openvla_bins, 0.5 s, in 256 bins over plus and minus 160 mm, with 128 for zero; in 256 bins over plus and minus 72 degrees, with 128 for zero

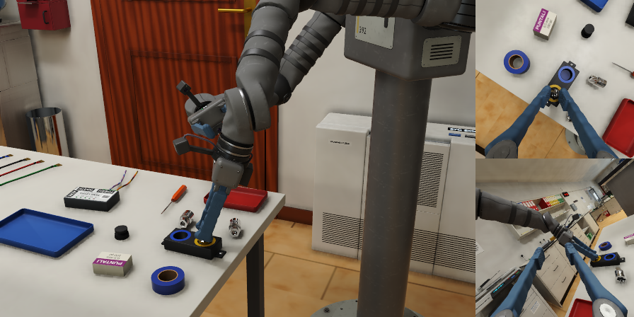R -37 -76 1114, 22 19 -96, -83 55 -8, 46. L -62 134 978, -31 88 36, -1 -38 92, 18. Camera 549, -3 -92 -39

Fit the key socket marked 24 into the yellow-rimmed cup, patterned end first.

128 128 128 128 128 128 94 129 122 125 128 128 128 82
